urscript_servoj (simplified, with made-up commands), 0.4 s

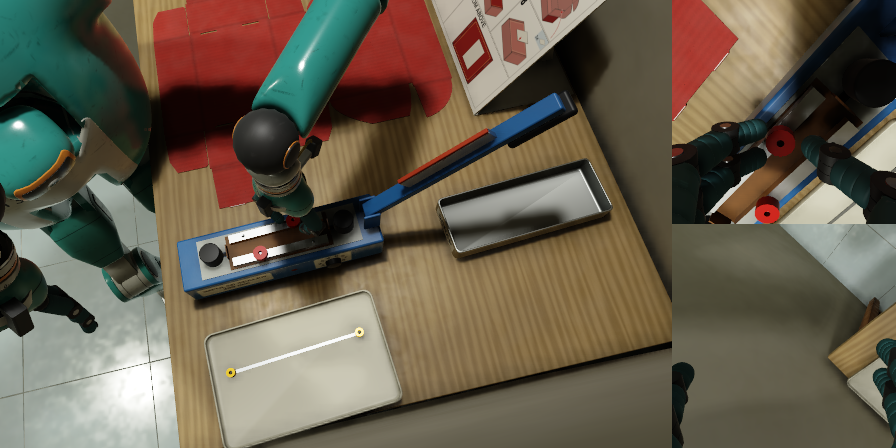R joints 121 41 -83 110 101 -107 -18, 391 -91 285, 20 -43 -88, -27 84 -48, 126, tips 0 -75 146, 12 74 147, -12 74 147. L joints 73 79 -67 128 -94 81 83, 362 254 105, 1 0 -100, 95 30 0, 24, tips 0 21 146, 12 -20 146, -12 -20 146. Torso joints 473. Base. Camera 643 172 829, -30 17 -94, 58 81 -5
right: servoj([2.1134, 0.7179, -1.4474, 1.9234, 1.7706, -1.8665, -0.3065])
right: rq_move(0)
right: set_thumb([0.000, -0.075, 0.146])
right: set_index([0.012, 0.074, 0.147])
right: set_middle([-0.012, 0.074, 0.147])
left: servoj([1.2719, 1.3768, -1.1653, 2.2281, -1.6435, 1.4142, 1.4545])
left: rq_move(206)
left: set_thumb([0.000, 0.021, 0.146])
left: set_index([0.012, -0.020, 0.146])
left: set_middle([-0.012, -0.020, 0.146])
set_torso([0.473])
set_base([0.000, 0.000, 0.0000])

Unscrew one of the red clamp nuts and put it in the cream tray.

right: servoj([2.1112, 0.7175, -1.4484, 1.9231, 1.7692, -1.8652, -0.3071])
left: servoj([1.2757, 1.3711, -1.1721, 2.2277, -1.6460, 1.4111, 0.5521])
left: rq_move(204)
set_base([0.000, 0.000, 0.0003])
